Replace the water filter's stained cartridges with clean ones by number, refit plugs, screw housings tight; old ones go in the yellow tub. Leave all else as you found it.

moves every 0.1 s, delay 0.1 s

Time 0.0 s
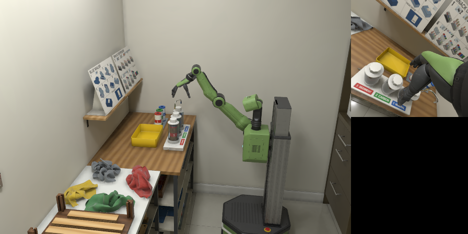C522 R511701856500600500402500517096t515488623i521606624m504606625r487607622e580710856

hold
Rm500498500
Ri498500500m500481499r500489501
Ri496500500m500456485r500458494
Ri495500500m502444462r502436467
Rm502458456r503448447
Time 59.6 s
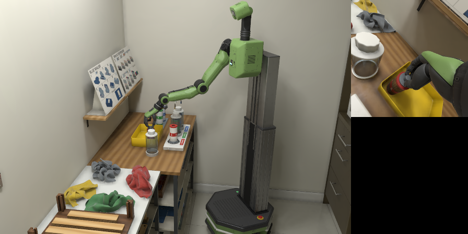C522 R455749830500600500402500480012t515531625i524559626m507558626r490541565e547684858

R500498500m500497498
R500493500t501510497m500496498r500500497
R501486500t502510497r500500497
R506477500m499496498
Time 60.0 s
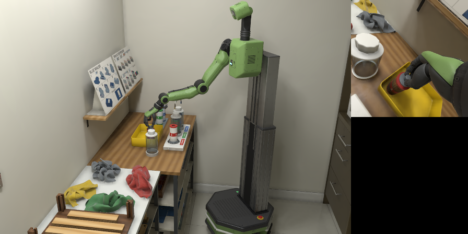C522 R455748830500600500402500480010t514533625i524558626m507558625r490541562e547684858

R514470500
R530470500500498500500t502512496i498492497m499495498r500501497
R545474499500497500500t503513496i498491497
R556480499500496499500r500501497
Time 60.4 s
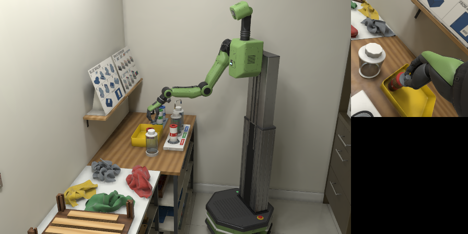C522 R463736831499600500402499478009t514533624i524558626m506557625r490541559e554689860

R559484499500495499500r500501498
R559494498500494499500
R557503496500493499500
R542515496500494499500
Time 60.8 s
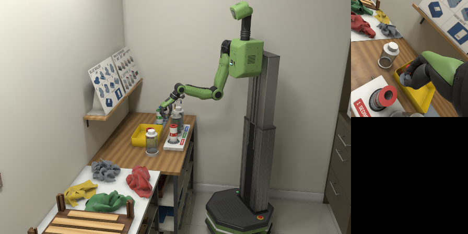C522 R487731830500600500404500471009t515534624i525558626m506557625r490543557e574698863

R524521497500496500500
R510518498
R504509499
hold
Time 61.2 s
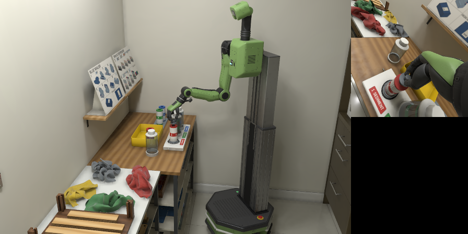C522 R496737829500600500406500467009t515534624i525558626m506557625r490543556e587700863

hold
hold
R500502499
R500505499i498490496m500497499r500501499
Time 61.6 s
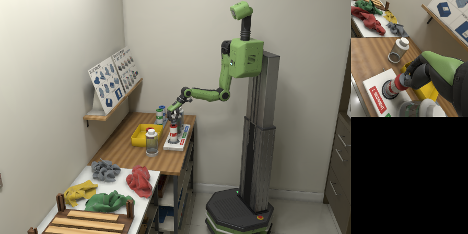C522 R497738829500600500406500467009t515534624i525558626m506557625r490543556e587700863

R500509500
R500513500
R500516500
R500517500
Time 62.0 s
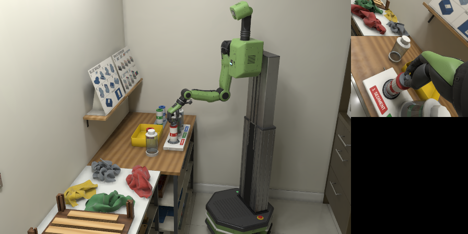C522 R497742829500600500406500467009t514534624i525558626m506557625r490544556e587700863

R500516500
R501519501t502514496i498493498m500497498
R501520501
hold
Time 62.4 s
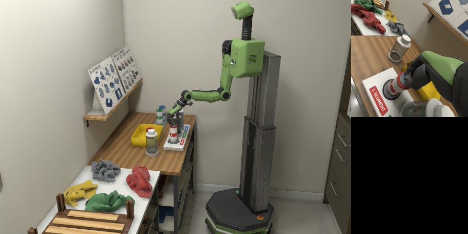C522 R497743829498600499406498467009t514534624i525558626m506557624r490544556e587700863

R500513501
R501507501
R500506501
hold
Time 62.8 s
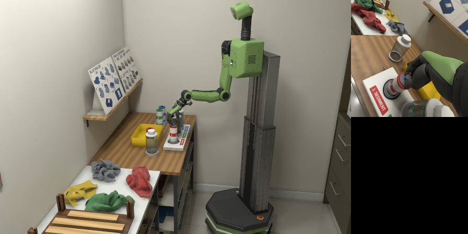C522 R496743829499600500406499467009t514534624i525557626m506557624r490544556e587701863

hold
R501505501t502510497i498494498m500497499
R501504500t501503499i499498499m500499499
R500503500t500499500i500501500m500501500
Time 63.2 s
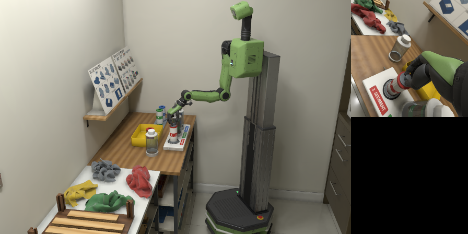C522 R497743829499600500406499467009t514534624i525558626m506557624r490544556e587701863

R501499500t500498500i500502500m500502500
R500489500t500497500i500503500m500504500
R497477497500499500500t500496500i500504500m500505500
R485471487500497500500t501489500i500513500m500513501r500498504
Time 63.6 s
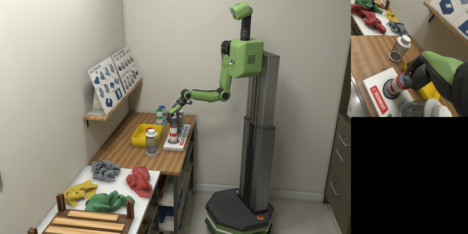C522 R496740829500600500406500467015t513531624i525560626m506560624r490544556e588701863

R474473475500494500500t501482500i500520500m500520501r500497506
R463482466500493500500t501476500i499525500m500525501r500498507
R458491462500493500500t501483500r500499506
R456498461500494500500r500500504
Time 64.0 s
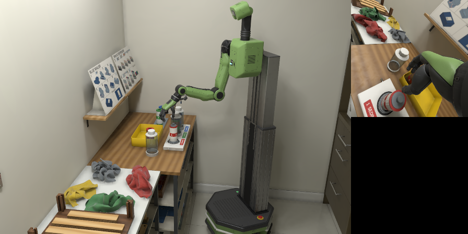C522 R485731818500600500409500459058t514510625i524584626m506583625r490541562e576698856

R457501462500494500500r500500503
R459505462500495500500
R461508463500495500500
R468509469
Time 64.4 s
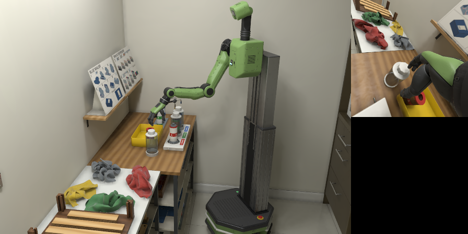C522 R467732803501600500412501452069t515504624i524589626m506589625r490541566e557688845

R477506478499498501500
R489504488
R497501496
hold
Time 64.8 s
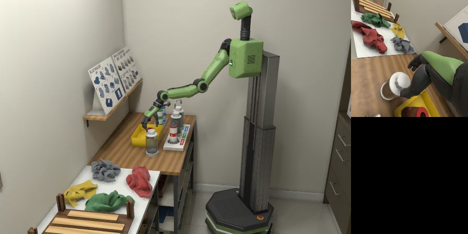C522 R459735795501600500414501450069t515504624i524589626m506589625r490541566e545677839

R500500500
R500501500500500500500
hold
R499501500t500505500i500498500m500496500
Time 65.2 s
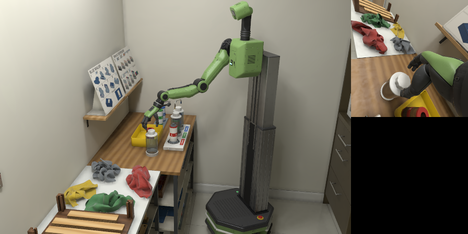C522 R459735795500600500414500450069t515504624i524589626m506589625r490541566e545677839

R499505499t500506500i500497500m500495500
R498510499
R499515500500501500500t500505500i500497500m501495500
R499517500t500504500i500497500m501495500
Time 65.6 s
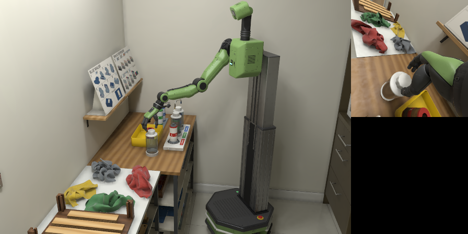C522 R459737795500600500414500450060t515510624i524586626m506584625r490541566e543676839

R500515500t500504500i500497500m500495500
R500510500t500504500i500497500m500495500
R500506500t500504500i500496500m500495500
Rt500498500i500496500m500495500
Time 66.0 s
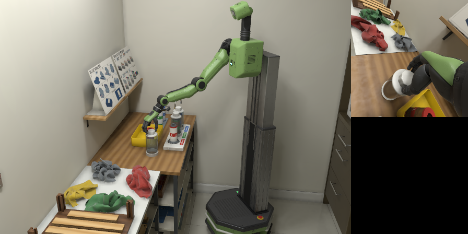C522 R458743795500600500413500450051t515514624i524583626m506578625r490541566e542674839

Ri500496500m500495500
R500500500i500495500m500495500
Ri500495500m500495500
Ri500494500m500499500
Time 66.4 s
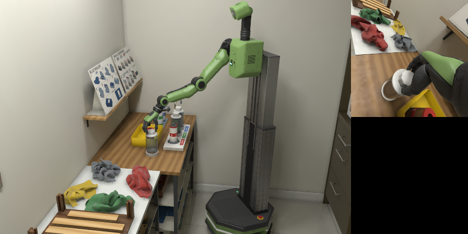C522 R458743795500600500413500450048t515512624i524577626m506572626r490541566e541673839

Ri500494500
Rt500501500i500493500
Ri500493500
Rt501514499i499493498m500493498r500500499
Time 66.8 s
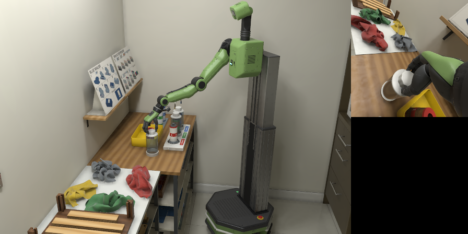C522 R458743795500600500413500450046t515511624i524571626m506572626r490541566e541673839

R500498500t502529495i498488496m499487495r500500497
R502486502t503540490i498484495m499483494
R504470504t503537490i498483495r500500497
R510458509t503535491i498482495r500500497
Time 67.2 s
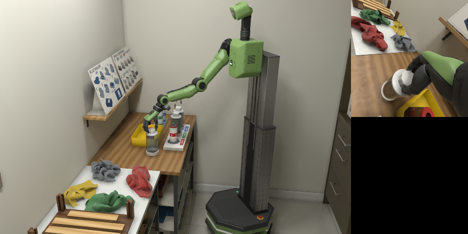C522 R459740795500600500413500450041t515514624i524570626m506570625r490541563e542675839

R516451514t502530493i498484495m500486495
R521447518t502533492i498482495m500484494r500500497
R523444521t503537489i498481494m500482493
R525444523500501500500r500501497
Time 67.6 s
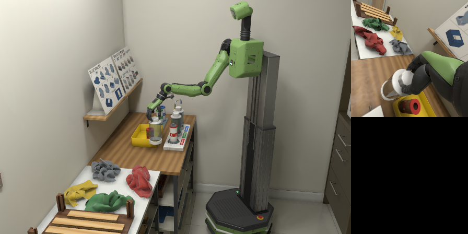C522 R466720801500600500413500450041t515514624i524570626m506570625r490541560e551683842

R527445525500502500500i497481494r500501497
R531450529500504499500
R535456533500505499500r500501498
R540470538500507499500
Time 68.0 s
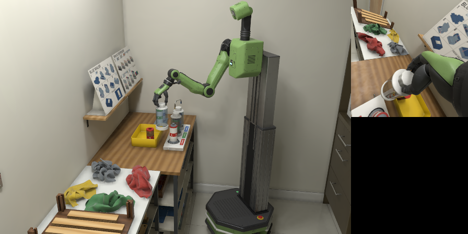C522 R478698812500600500411499454041t515514624i524570625m507570625r490542557e557687845

R544486541500509499500
R538511535501508499500
R526533525501506499500
R513551513
